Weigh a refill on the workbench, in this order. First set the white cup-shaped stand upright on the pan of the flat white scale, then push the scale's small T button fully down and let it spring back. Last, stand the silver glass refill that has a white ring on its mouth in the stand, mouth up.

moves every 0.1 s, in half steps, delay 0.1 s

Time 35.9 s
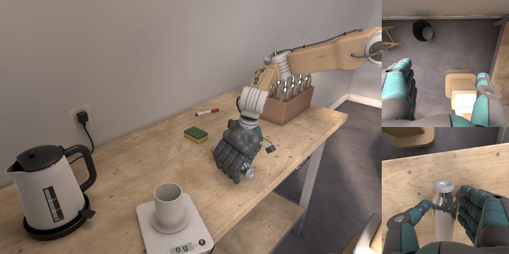C529 R537644436492599510421500439066t500452681i543543684m514543684r486543684l457543684e583573502 L611641242501600500429501571156t500597680i543407683m514407683r486407683l457407683e675590293

Rt500504500i500498500m500498500r500498500l500498500
Rt500509498i500498499m500498499r500498499l500498499
Rt500515496i500496499m500497499r500497499l500497499
Rt500517495i500494498m500494498r500494498l500494498
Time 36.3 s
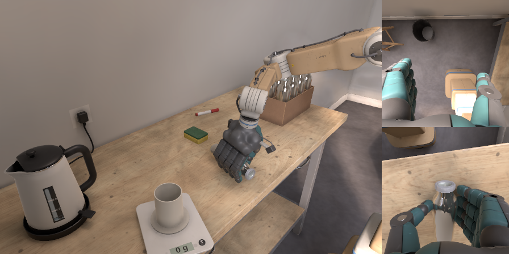C529 R537644436492599510421500439056t500456681i543539684m514539684r486539684l457539684e583573502 L611641242501600500429501571156t500597680i543407683m514407683r486407683l457407683e675590293

Rt500518495i500491498m500491498r500491498l500491498
R502492500t500517496m500490498r500490498l500490498
R500478498499502504500t500516497
R495464495499506506500
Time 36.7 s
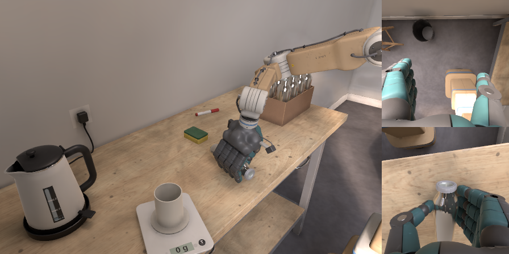C529 R537644436492599510420500439053t500459679i543538683m514538683r486538683l457538683e582571502 L611641242501600500429501571156t500597680i543407683m514407683r486407683l457407683e675590293

R486454490496512510500
R477450482492516513500
R467448476489520518500
R464450474487526520500
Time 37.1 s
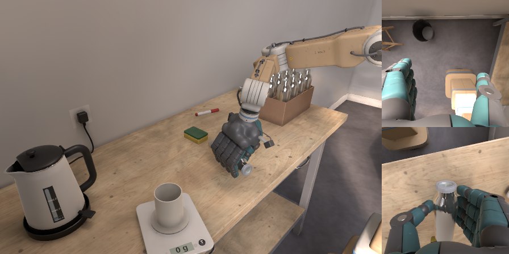C529 R533636434486599508416493446053t500459680i543538683m514538683r486538683l457538683e579563503 L611641242501600500429501571156t500597680i543407683m514407683r486407683l457407683e675590293

R460454471485528520500
R460456471482526521500
R460458471482526521500
R462458471482526521500
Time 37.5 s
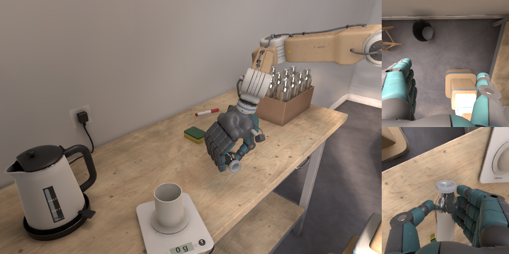C529 R524627427473596501410475465053t500459680i543538683m514538683r486538683l457538683e576556502 L611641242501600500429501571156t500597680i543407683m514407683r486407683l457407683e675590293

R462458470480526521500
R464460470481524519500
R464460470479524519500
R464460472479524519500
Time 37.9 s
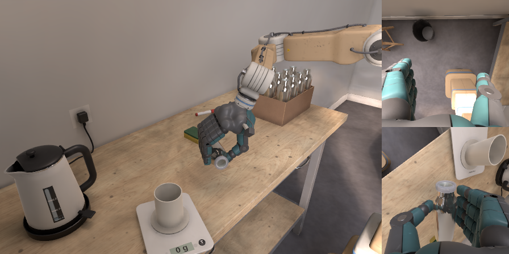C529 R514619419458590494410457490053t500459680i543538683m514538683r486538683l457538683e574556499 L611641242501600500429501571156t500597680i543407683m514407683r486407683l457407683e675590293

R464460472477524518500
R466458472477524518500
R468460472477522518500
R470458471475522518500
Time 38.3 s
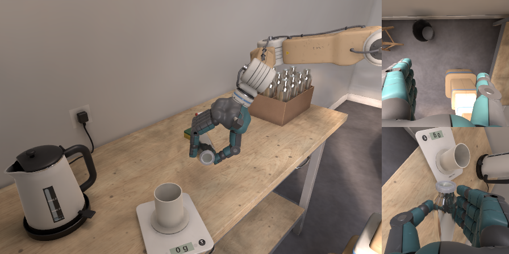C529 R506612413446584489416447512053t500459680i543538683m514538683r486538683l457538683e573559498 L611641242501600499429501571156t500597680i543407683m514407683r486407683l457407683e675590293

R470458471473520518500
R470458471473520518500
R472458473473520516500
R474458473471520516500
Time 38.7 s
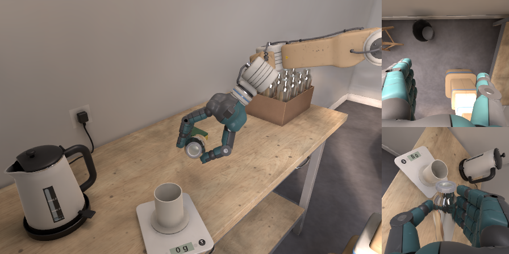C529 R498604406434574483426442535053t500459680i543538683m514538683r486538683l457538683e572564495 L611641242500600500429501571156t500597680i543407683m514407683r486407683l457407683e675590293

R476458474471518516500
R478460474471516516500
R478458472469516515500
R480458472469516515500
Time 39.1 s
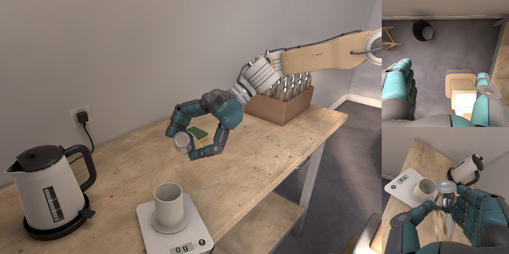C529 R492596400425562478439446557053t500459680i543538683m514538683r486538683l457538683e571570491 L611641242501600499429501571156t500597680i543407683m514407683r486407683l457407683e675590293

R482460473467516515500
R484462475467514515500
R486462475467512515500
R488462476467512513500
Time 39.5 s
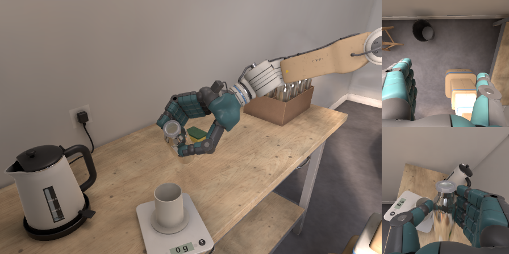C529 R487588394416548474452456576053t500459680i543538683m514538683r486538683l457538683e571578485 L611641242501600500429501571156t500597680i543407683m514407683r486407683l457407683e675590293

R488464474467510513500
R490466474466510513500
R492470474466508513500
R496474477467506513500
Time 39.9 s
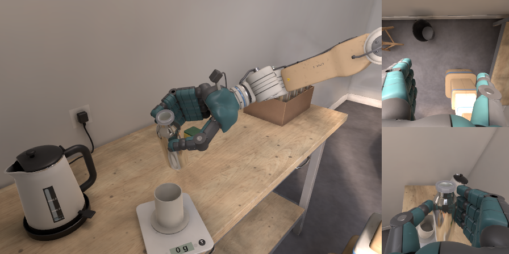C529 R483581388410534471462473588053t500459680i543538683m514538683r486538683l457538683e572586479 L611641242501600499429501571156t500597680i543407683m514407683r486407683l457407683e675590293

R497482481472506512500
R501488484474504510500
R501498484478502509500
R502506488483502507500
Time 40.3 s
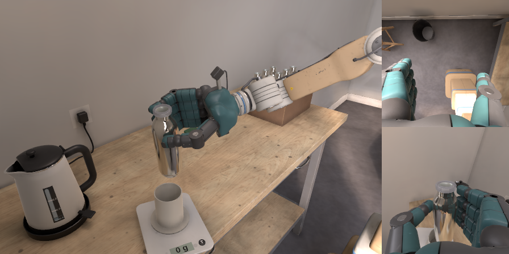C529 R482577383407520469467491594053t500459680i543538683m514538683r486538683l457538683e575594474 L611641242500600499429501571156t500597680i543407683m514407683r486407683l457407683e675590294

R503514492487502504500
R505518497491500503500
R504512499
hold
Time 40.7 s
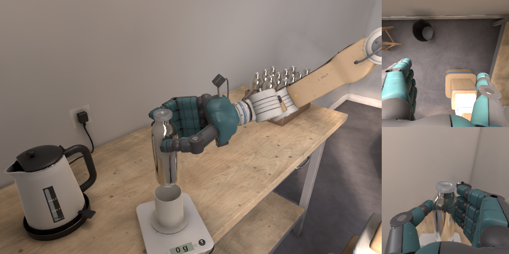C529 R481581381406514469468500595053t500459680i543538683m514538683r486538683l457538683e580601471 L611641242501600500429501571156t500597680i543407683m514407683r486407683l457407683e675590294

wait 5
R504494501
hold
hold
R504504501
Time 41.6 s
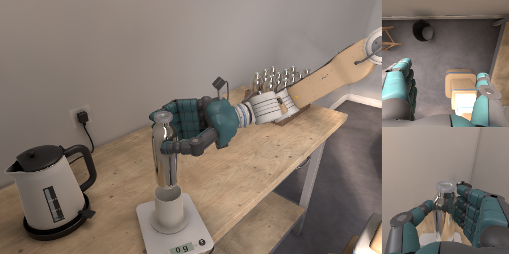C529 R481581381406513468468500595053t500459680i543538683m514538683r486538683l457538683e580602470 L611641242501600500429501571156t500597680i543407683m514407683r486407683l457407683e675590294

R502514502
R502526502
R504532501
R504540501
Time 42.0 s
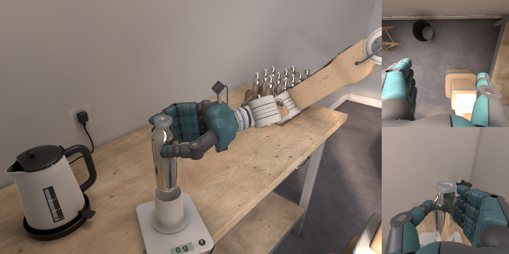C529 R481585381406513468468500595053t500459680i543538683m514538683r486538683l457538683e582604470 L611641242501600500429501571156t500597680i543407683m514407683r486407683l457407683e675590294

R504544501
R504546501
R506548501
R506544501
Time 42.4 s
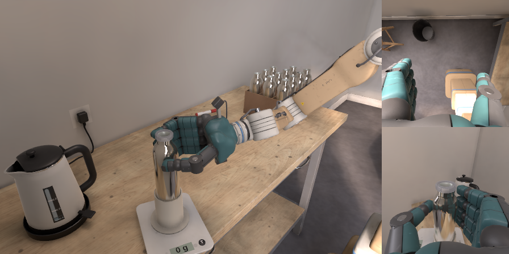C529 R481596381406513468468500595053t500459680i543538683m514538683r486538683l457538683e590611468 L611641242501600500429501571156t500597680i543407683m514407683r486407683l457407683e675590294

R504538501
R502532500
R504528501
R504522501
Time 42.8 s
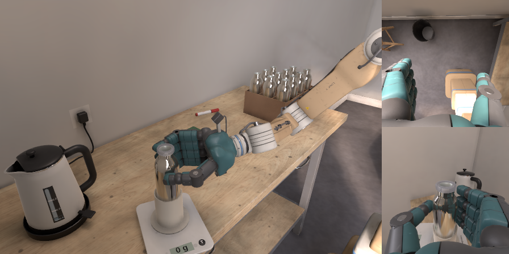C529 R481604381406513468468500595053t500459680i543538683m514538683r486538683l457538683e593613466 L611641242501600499429501571156t500597680i543407683m514407683r486407683l457407683e675590294

R504518501
R504510501
R504506501
R504502501
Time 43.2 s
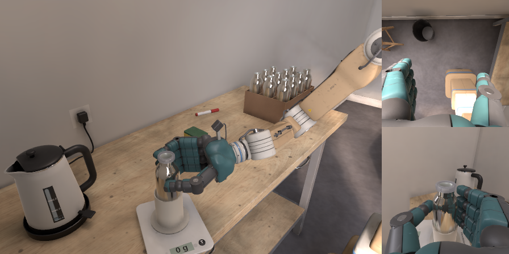C529 R481609381406513468468500595053t500459680i543538683m514538683r486538683l457538683e596615465 L611641242501600500429501571156t500597680i543407683m514407683r486407683l457407683e675590294

hold
R502500502500500498500
hold
hold
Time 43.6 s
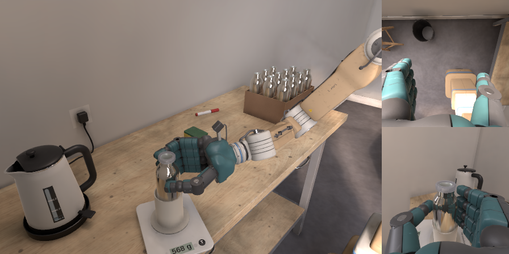C529 R481609381406513468468500595053t500459680i543538683m514538683r486538683l457538683e596615465 L611641242500600500429501571156t500597680i543407683m514407683r486407683l457407683e675590294

R504496501500500500500
hold
hold
hold
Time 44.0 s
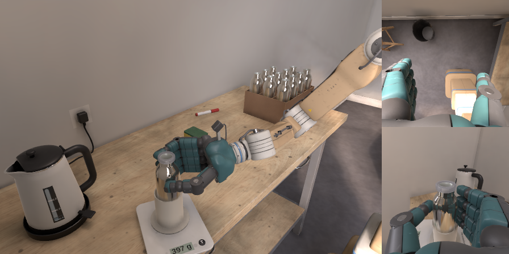C529 R481609381406513468468500595053t500459680i543538683m514538683r486538683l457538683e596615465 L611641242501600500429501571156t500597680i543407683m514407683r486407683l457407683e675590294

R504494501
hold
hold
hold
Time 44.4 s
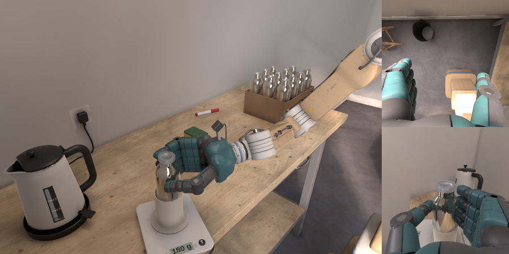C529 R481609381406513468468500595053t500459680i543538683m514538683r486538683l457538683e596615465 L611641242501600500429501571156t500597680i543407683m514407683r486407683l457407683e675590294

Rt500516497
Rt500508499i500496499m500496499r500496499l500496499
Rt500499500i500501500m500501500r500501500l500501500
hold
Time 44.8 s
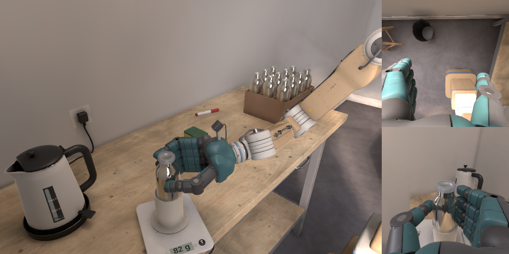C529 R481609381406513468468500595054t500458680i543538683m514538683r486538683l457538683e596615465 L611641242501600500429501571156t500597680i543407683m514407683r486407683l457407683e675590294

Rt500499500i500502500m500502500r500502500l500502500
Rt500498500i500502500m500502500r500502500l500502500
Rt500497500i500504500m500504500r500504500l500503500
Rt500492500i500507500m500508500r500507500l500507500
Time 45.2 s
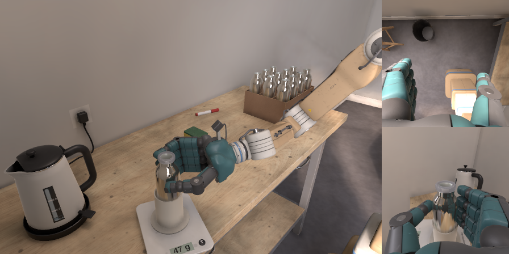C529 R481609381406513468468500595058t500456680i543540683m514540683r486540683l457540683e596615465 L611641242501600500429501571156t500597680i543407683m514407683r486407683l457407683e675590294

Rt500493500
Rt500495500m500505500
hold
hold
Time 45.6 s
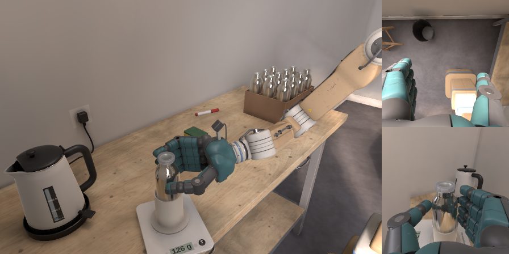C529 R481609381406513468468500595070t500450680i543546683m514546683r486546683l457546683e596615465 L611641242501600500429501571156t500597680i543407683m514407683r486407683l457407683e675590294

hold
R512496504t500494500i500506500m500506500r500506500l500506500
R523494508t500488500i500512500m500512500r500512500l500512500
R538488514t500483500i500517500m500517500r500517500l500517500
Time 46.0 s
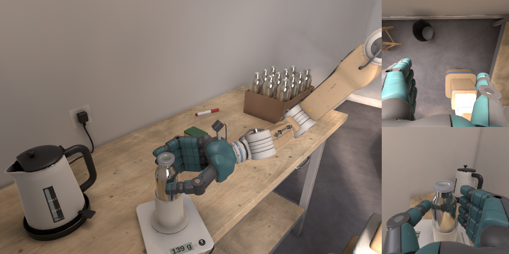C529 R482609381406513468468500595072t500450680i543547683m514547683r486547683l457547683e596615466 L611641242501600500429501571156t500597680i543407683m514407683r486407683l457407683e675590294

R552480519500502500500t500484500i500515500m500515500r500515500l500515500
R565474523
R573472524t500493500
R573472524
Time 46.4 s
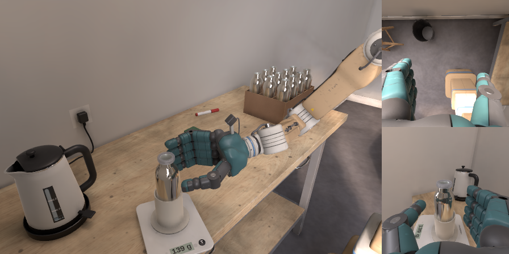C529 R492606385406514469468500595104t500434680i543564683m514564683r486564683l457564683e602616471 L611641242501600500429501571156t500597680i543407683m514407683r486407683l457407683e675590294

R569472522
R562476520
R550480516
R540482515
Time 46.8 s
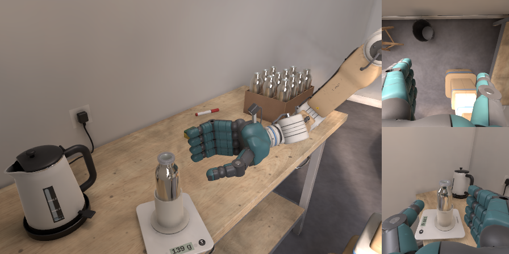C529 R508601390406514469468500595109t500431680i543566683m514566683r486566683l457566683e612617478 L611641242501600500429501571156t500597680i543407683m514407683r486407683l457407683e675589293

R533484509
R523490508
hold
hold
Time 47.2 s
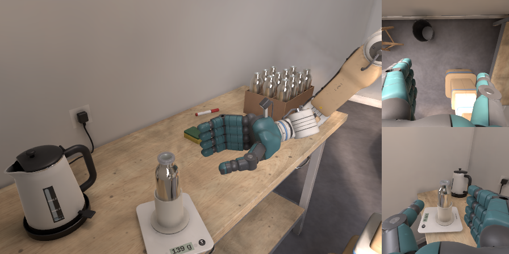C529 R513599392406514469468500595109t500431680i543566683m514566683r486566683l457566683e615617480 L611641242501600500429501571156t500597680i543407683m514407683r486407683l457407683e674589294

hold
hold
hold
R504496499
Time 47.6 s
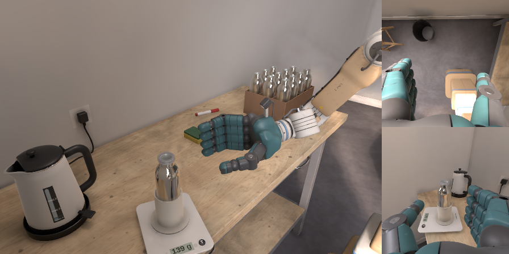C529 R513599392406514469468500595109t500431680i543566683m514566683r486566683l457566683e615617480 L611641242501600500429501571156t500597680i543407683m514407683r486407683l457407683e674589294

R504498499
hold
hold
hold
